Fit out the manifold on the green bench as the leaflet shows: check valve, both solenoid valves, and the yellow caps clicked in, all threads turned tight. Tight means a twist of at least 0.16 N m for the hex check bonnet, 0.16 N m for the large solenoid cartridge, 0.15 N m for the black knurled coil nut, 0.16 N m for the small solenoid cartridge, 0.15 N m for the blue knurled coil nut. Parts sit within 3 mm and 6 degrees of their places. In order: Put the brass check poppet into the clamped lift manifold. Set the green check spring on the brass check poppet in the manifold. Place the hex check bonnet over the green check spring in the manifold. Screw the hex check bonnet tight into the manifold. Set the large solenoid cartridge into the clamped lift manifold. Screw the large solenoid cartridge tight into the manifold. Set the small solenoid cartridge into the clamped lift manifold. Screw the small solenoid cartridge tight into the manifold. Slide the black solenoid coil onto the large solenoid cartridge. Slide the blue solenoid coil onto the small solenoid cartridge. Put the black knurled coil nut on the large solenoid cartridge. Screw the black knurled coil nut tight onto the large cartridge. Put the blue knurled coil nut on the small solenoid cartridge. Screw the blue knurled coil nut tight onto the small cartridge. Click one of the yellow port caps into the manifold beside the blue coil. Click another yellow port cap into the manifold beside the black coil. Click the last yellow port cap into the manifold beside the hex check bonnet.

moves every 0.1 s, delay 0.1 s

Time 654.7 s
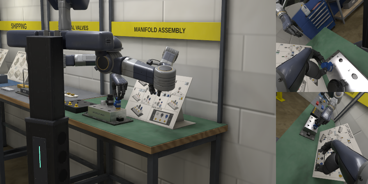C511 R523600747500600500455500589043t515518624i524575625m506576625r490540566l478539559e528566651 L471616796501600499449501586016t518468624i524436625m506438625r490457556l478458551e382565814

L497500498501530500500t497474489m500511495
L496500498501529500500t496472488i497516494m500513494
L496499498501528501500e531493490
L496500498501527501500t493473489i498517494e531489490
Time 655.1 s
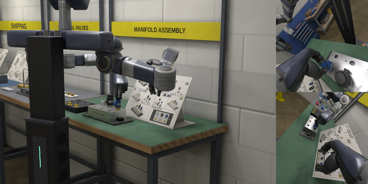C511 R523600747500600500455500589043t515518624i524575625m506576625r490540566l478539559e528566651 L471616796501600499490502600014t521467624i523436625m505440625r490457556l478458551e395565811

L495500499501525501500e526493489
L495499499501521501500t492475490i498516495m501508496e522497489
L495499499501513501500t495488496i499508498m501504498e514495493
L494499499501504501500t499500500i499500500m500499500e505496498
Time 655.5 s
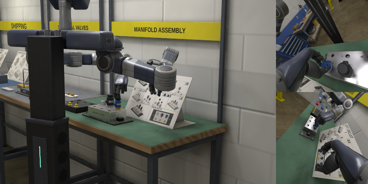C511 R524600747500600500455500589043t515518624i524575625m506576625r490540566l478539559e528566650 L472616796500600498522502598012t525467624i523436625m504442625r490457556l478458551e406562807

L494499500502492501500t498502500i500498500m500497500e493503503
L496500501502480500500t498502500i500496500m499496500e480506508
L497501501501472500500t499503500i500495500m500496500e471506511
L498501501501466500500t497505500i500496500m500492500r500501502l500501502
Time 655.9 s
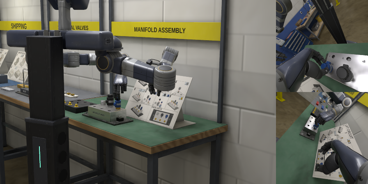C511 R523600746500600500455500589043t515518624i524575625m506576625r490540566l478539559e528566651 L470616796500600499504501600019t523470624i523434625m504438625r490457556l478458551e403563808

L498500501501464501500t495505500m501491500r500503504l500501503e465503511
L498499500500466500500t494503500m502494500r500502506l501502505
L498499499500476499500i501500500m502498501r500501503l500501503
L499499499500489499500t497501500r500500502l501502504
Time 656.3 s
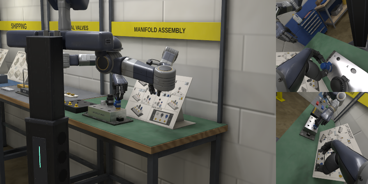C511 R523600747500600500455500589043t515518624i524575625m506576625r490540566l478539559e528566651 L470616796500600499456501590030t518475624i523431625m505430625r490460561l478460555e388565813

Lr500500502
L499500500t499500500m500501500r500500505l501501504
Lt499491500i500509500m500509500r500500504
Lt499490500i500510500m500505500l500500501
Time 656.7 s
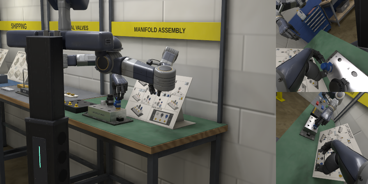C511 R523600747500600500455500589043t515518624i524575625m506576625r490540566l478539559e528566651 L471616796500600499451501587029t516475624i524431625m506431625r490460565l479461559e385565813

Lt500496500i500505500m500506500
Lm500502499
Lt502488496i498506498m500508497r500500498l500499499
Lt503477492i498512496m499512495r500500497l501500497
Lt502479492i498510496m499511495l501499497
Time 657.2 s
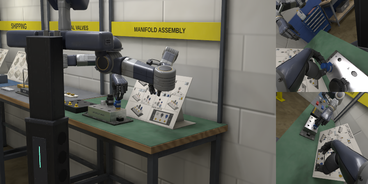C511 R523600747500600500455500589043t515518624i524575625m506576625r490540566l478539559e528566651 L470616796500600499451501587017t515470624i524438625m506437625r490460565l478461559e385565813

Lt502479493i498511496m499511495r500500497
Lt503479493r500500497l501499498
Lm500512496l500500498
Lt503478492m500512495r500500497l500500498
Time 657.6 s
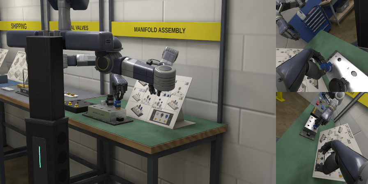C511 R523600747500600500455500589043t515518624i524575625m506576625r490540566l478539559e528566651 L470616796500600499451501587015t514469624i524439625m505437625r490460561l479460555e384565813

Lt503476491i498512496l500500498
Lt504473489i498514495m500514493r500499497l500499498
L499499500500505500500t504472488l500499498
L499499500500513500500t504472489r500499498l500499498
L498499499500520500500t503474489r500499498e522496496
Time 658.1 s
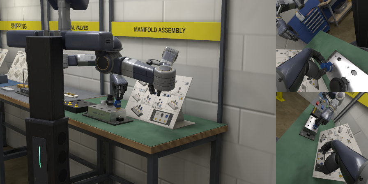C511 R523600747500600500455500589043t515518624i524575625m506576625r490540566l478539559e528566651 L470616796500600499457501590014t516468624i525439625m506437625r490459558l478459552e386565813

L498499499500526500500t502474490m500514494l500499499
L498499499500525500500t500475490i497513495m500513494r499499499
L497499499500521500500t497476491m500512495r499499499
L496499499501513500500t495477491m500510495
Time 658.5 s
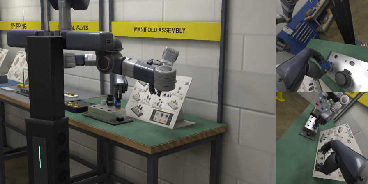C511 R524600747500600500455500589043t515518624i524575625m506576625r490540566l478539559e528566651 L471616796500600499490501599014t521468624i524439625m506440625r490458556l478458551e396564811

L496499500501506500500t493478492i498512496m500509496
L497499500r500499500
hold
Lt492479492
Lt491479492
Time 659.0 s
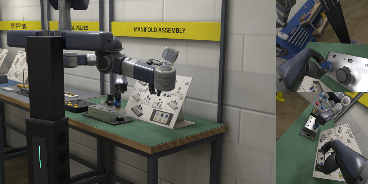C511 R523600747500600500455500589043t515518624i524575625m506576625r490540566l478539559e528566651 L471616796500600500498500600014t521468624i524439625m505439625r490457556l478458551e399564810

Lt490480492i498511496
L497499500500504500500
L497499500500511500500e513494496
Re501497501 L498499500500513500500
L498499500500510500500t489480492
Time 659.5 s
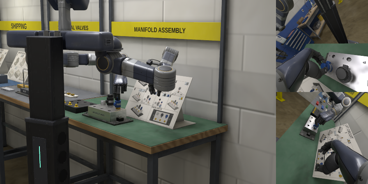C511 R523600747500600500455500589043t515518624i524575625m506576625r490540566l478539559e528567651 L471616796500600499508501600014t520467624i524438625m505439625r490457556l478458551e401563809

L498500499500506500500
Lt488479491i498512496m501510495
hold
hold
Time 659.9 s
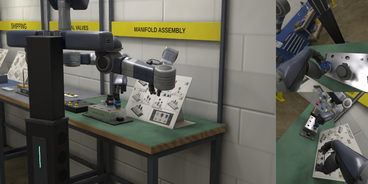C511 R523600747500600500455500589043t515518624i524575625m506576625r490540566l478539559e528566651 L470616796500600499515501599013t520467624i524439625m505439625r490457556l478458551e404562808

Lt490479491
Lt495490497i499505498m500505498
Lt500501500i500499500m499500500
Lt500502500i500498500m500498500
Lt499503500i500497500m500497500
Lt498503500i500497500m500496500
Lt497506500i500495500m500494500r500501502l500501502
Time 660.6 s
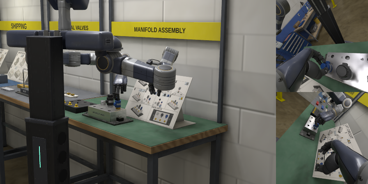C511 R523600747500600500455500589043t515518624i524575625m506576625r490540566l478539559e528566650 L471616796500600499515501599019t521470624i524436625m505436625r490457556l478458551e404562808

Lt496505500m501495500r500503504
Lt496504500r500502506l501502505
L498499500r500501504l501501503
Li500499500
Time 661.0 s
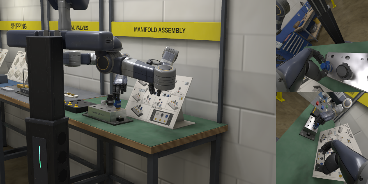C511 R523600747500600500455500589043t515518624i524575625m506576625r490540566l478539559e528566650 L471616796500600499515501599029t517475624i524432625m506431625r490460561l478460555e404562808

L498494500t499500500r500500502l500500502
L499486500r500500502
L496478501501498500500r500500502
L491472504500494500500t499501500r500500503l501501503
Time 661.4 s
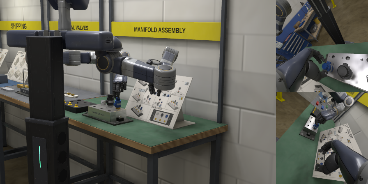C511 R523600747500600500455500589043t515518624i524575625m506576625r490540566l478539559e528566650 L471612796500600499515501599030t516476624i524431625m506431625r490460564l478460557e404561808

L480476514500483500500t500499500i499501500m500501500l501501502
L466489526500470500500t500490498i499505499m500505498r500500499l501500500e445498518
L457498534500461500500t500498500i499501500m500501500r500500501l500500501e426504515
L453500536499457500500t501489498i499505499m500505499r500500498l500500499e423504508
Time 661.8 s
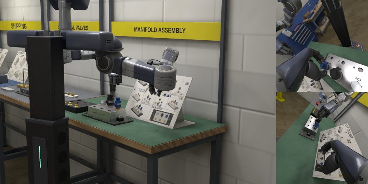C511 R523600746499600500455500589043t515518624i524575625m506576625r490540566l478539559e528566650 L460605805500600500482500598023t515471623i523433625m506433624r490460565l479461559e390558813

L453499536499457500500t500504501i500498500m500498501r500500501l500500501
L454499535500457500500t500495500i500503500m500503500r500500499l500500499
L454499535500457500500t499506502i501498501m500498501r500500501l500500501e433503484
L454500535500457500500e438497479
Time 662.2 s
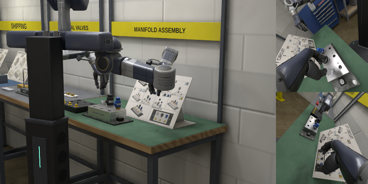C511 R523600747500600500455500589043t515518624i524575625m506576625r490540566l478539559e528566650 L440605820500600500425500567019t516469623i523435625m506434625r490460565l479461559e356560813

L453500536500457500500e444496475
L453500536500457500500t500502500e451495473
L454502536500457500500e457491472
L454505536500457500500e464489473
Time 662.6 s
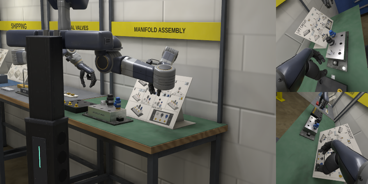C511 R523600747500600500455500589043t515518624i524575625m506576625r490540566l478539559e528565650 L420605836500600499400500507025t515473624i524433625m506433625r490460566l478461560e331558802

Re501502502 L454513536500456501500e472491476
L455524535500456501500e479492481
L455531535500457500500e486493486
L455534536500457500500e492494492
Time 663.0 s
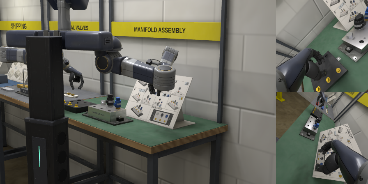C511 R523600747500600500455500589043t515518624i524575625m506576625r490540566l478539559e528566651 L400613852500600499417499444026t515474624i524433625m506433625r490460566l478461560e318554791

L455535536501457501500e501495501
L456535535501458501500e504501505
L465527528501466501500e506506508
Re501500502 L477517518501478501500e506507507
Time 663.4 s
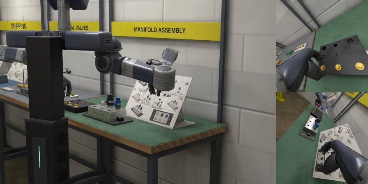C511 R523600747500600500455500589043t515518624i524575625m506576625r490540566l478539559e528566651 L381628868501600499466499406026t515474624i524433625m506433625r490460566l478461560e317553790

L488509509500488501500e504506504
Le502502502
hold
hold
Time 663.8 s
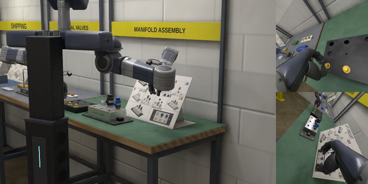C511 R523600747500600500455500589043t515518624i524575625m506576625r490540566l478539559e528566651 L376631871500600499481499402026t515474624i524433625m506433625r490460566l478461560e318555791

hold
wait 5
L501500499
hold
hold
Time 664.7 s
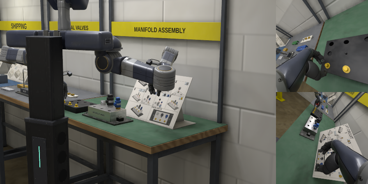C511 R523600747500600500455500589043t515518624i524575625m506576625r490540566l478539559e528566651 L376631871500600499481499402026t515474624i524433625m506433625r490460566l478461560e319555792

hold
L501500500
L502502501501500499500
L503507501
L502512501t500496500i500504500m500504500
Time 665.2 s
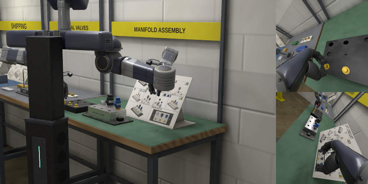C511 R523600747500600500455500589043t515518624i524575625m506576625r490540566l478539559e528566651 L377632872501600500481500402026t515474624i524433625m506433625r490460566l478461560e319556792

L502511501t500495500i500505500m500505500
L501507500t500495500i500505500m500505500
L500503499t500496500i500505500m500505500
Lt500496500i500505500m500505500
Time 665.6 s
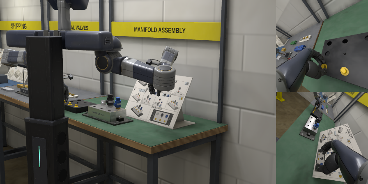C511 R523600747500600500455500589043t515518624i524575625m506576625r490540566l478539559e528566651 L378637872501600500481500402016t515469624i524438625m506438625r490460566l478461560e320559793

Lt500496500i500505500m500505500
Lt500501500i500505500m501500500
Lt500501500i500505500m500500499
L499500499500501500500i500506500
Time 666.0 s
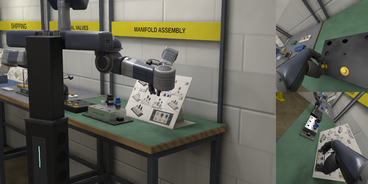C511 R523600747500600500455500589043t515518624i524575625m506576625r490540566l478539559e528566651 L378636872501600500481500402011t515468625i524444626m507440626r490460566l478461560e320559793

Lt500496499i499501499m500503499
Lt501491497i499502498m500505498r500500499l501500498
L499498499t500492498m500504499r500500497
L500492499i499504498l501500497
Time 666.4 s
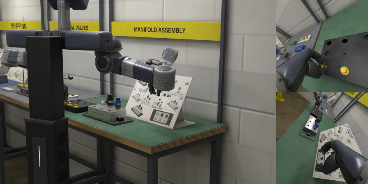C511 R523600747500600500455500589043t515518624i524575625m506576625r490540566l478539559e528566651 L378637872501600500480500402007t515466624i524445625m506442625r490460565l479461559e320560793

L500483498t500493498i499505498m500504498r500500497e500489501
L503469495500499500500t501492498i499506498m500505498r500500497l501500497e498480500
L507457491500498500500e498474498
L519452479500497500500r500500497l500500498e501470499
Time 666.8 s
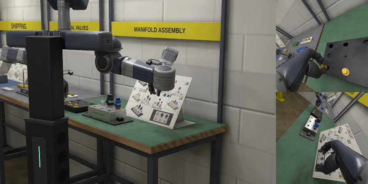C511 R523600747500600500455500589043t515518624i524575625m506576625r490540566l478539559e528566651 L379627871501600500481500402006t515465624i524446625m507442625r490460561l479461556e319555792

L530452466500495500500t501490497m499505498l500500498e504468500
L537453459500493500500t501489497i498506498m499506498r500499497l500500498e509468503
L540455457500493500500t502487496m499506497l500499498e512482508
L541466456499493500500i498507497r500499498e515497514
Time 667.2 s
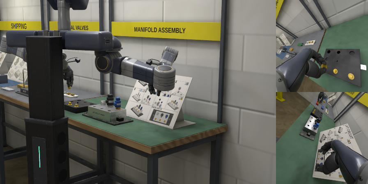C511 R523600747500600500455500589043t515518624i524575625m506576625r490540566l478539559e528566651 L392606857500600501489501401005t515465624i524446625m506442625r490459558l479461553e320541792

L540479456499493500500i499506498m500508497r500499498l500499499e523506521
L540490456499493500500t501488496l500499499e529508525
L540497456499493500500e539507528
L540500456500492500500t501487496i499505498r499499499l500499499e546501528
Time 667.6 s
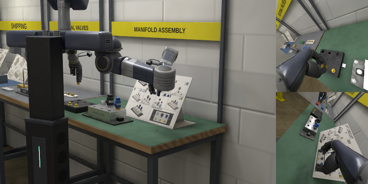C511 R523600747500600500455500589043t515518624i524575625m506576625r490540566l478539559e528566651 L410598838501600501500501400004t515465624i524448625m506442625r490458556l478459551e329541799

L540500456500492500500e554497526
L540500456499493500500e560496522
L540502456499493500500e566490516
L539509456499493500500e569489510
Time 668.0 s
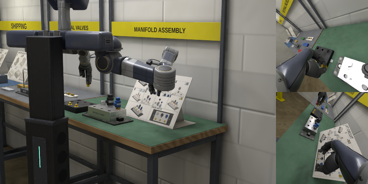C511 R523600747500600500455500589043t515518624i524575625m506576625r490540566l478539559e528566651 L428598820501600501511500401004t515464624i524448625m506442625r490458556l478458551e351541811

L539518456499493500500e573488502
L539529456500493500500i498503499m499508496r500499500e576497496
L539537456500493500500e577506489
L538540457499493500500e572513483
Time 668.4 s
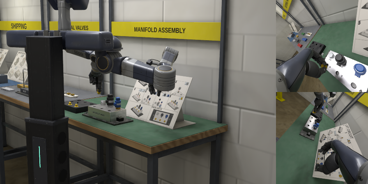C511 R523600747500600500455500589043t515518624i524575625m506576625r490540566l478539559e528566651 L445608801500600501522501402004t515464624i524448625m506442625r490457556l478458551e383537812

L535537461499493499500e562521480
L524527471500495499500
L513515483
L504506493
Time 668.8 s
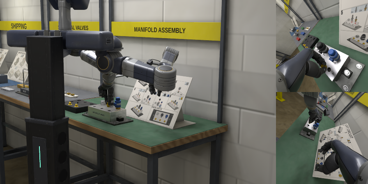C511 R524600746500600500455500589043t515518624i524575625m506576625r490540566l478539559e528566651 L459622786500600501531501405004t515464624i523447625m506442625r490457556l478458551e409544805

Lt500492498i500503499m500506497
hold
Li500502499
hold
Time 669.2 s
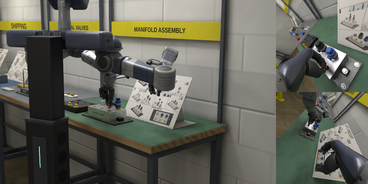C511 R523600747500600500455500589043t515518624i524575625m506576625r490540566l478539559e528566651 L460623786500600501530500405005t515465624i524448625m506443625r490457556l478458551e411546804

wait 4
L498500500
hold
hold
hold
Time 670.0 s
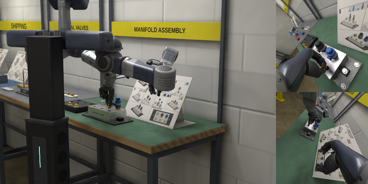C511 R523600747500600500455500589043t515518624i524575625m506576625r490540566l478539559e528566651 L460623786500600501530500405005t515465624i524447625m506442625r490457556l478458551e411546804

hold
hold
Lt499491497m500507496
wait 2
L499501499503499502500
L499503498505499504500
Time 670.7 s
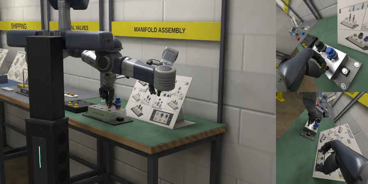C511 R523600747500600500455500589043t515518624i524575625m506576625r490540566l478539559e528566651 L460623786500600501530500405005t515465624i524447625m506442625r490457556l478458551e411546804

L499508497504500503500
L499511498503501501500
L499513499
L499512500500500500500
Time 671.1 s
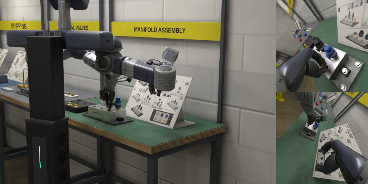C511 R523600746500600500455500589043t515518624i524575625m506576625r490540566l478539559e528566651 L460626785496600506530507405005t515465624i524447625m506442624r490457556l478458551e416549802

L498509500
L498506499e501501499
Re501498500 L498506499t500490496m500509496e503500499
Lt500488496i499502499
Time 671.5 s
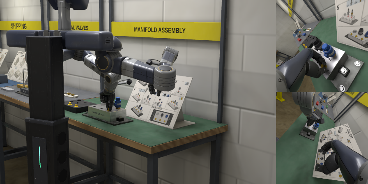C511 R523600746500600500455500589043t515518624i524575625m506576625r490540566l478539559e528567651 L460629785497600507531508405005t515464624i524447625m506442624r490457556l478458551e416550801

L498503500t502487496i498505498m499507498
L498500499m499507498
L498497499
L498495499m500507497
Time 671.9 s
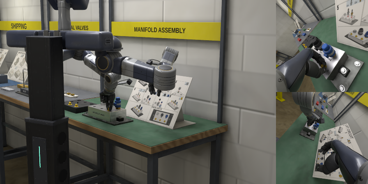C511 R523600747500600500455500589043t515518624i524575625m506576625r490540566l478539559e528566651 L460629785496600506530507405004t515464624i523447625m506442625r490457556l478458551e416550801

L498495499t501490497i499504499
Lt501488496i499505498
Li499506498
Lt501486495m500509496
Lt500490497i499505498m500507497
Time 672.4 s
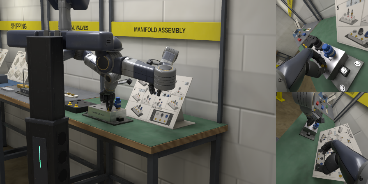C511 R523600747500600500455500589043t515518624i524575625m506576625r490540566l478539559e528566651 L460629785496600506530507405005t515464624i524447625m507442626r490457556l478458551e416549801

Lt500497499i499501499m500502499
Lt500501500i500499500m499499500
Lt500502500i500497500m499498500
Lt500503500i500496500m500497500
L498499500t500504500i500496500m500496500
Lt500505500i500490500m500495499r500502503l500501504
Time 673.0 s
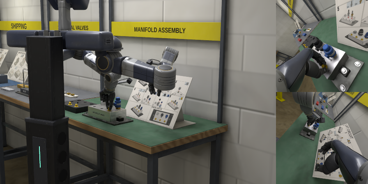C511 R523600746500600500455500589043t515518624i524575625m506576625r490540566l478539559e528566650 L460628785496600506530507405010t515466624i524444625m506439626r490457556l478458551e416549801

Li500492500m500497499r500503504l500501503
Lr500501505l501502506
Lr500501503l501500503
L499498499l500500503
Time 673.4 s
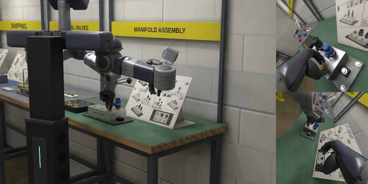C511 R523600747500600500455500589043t515518624i524575625m506576625r490540566l478539559e528566651 L460628786496600506530507405021t515471624i524435625m506435625r490459560l478460554e416549801

L499492499r500500502l500500502
L498482500r500500502e498488500
L493470506500498500500r500500502e493466499
L486463512500495500500t500502500i500498500m500498500r500500502l501500501e486452499
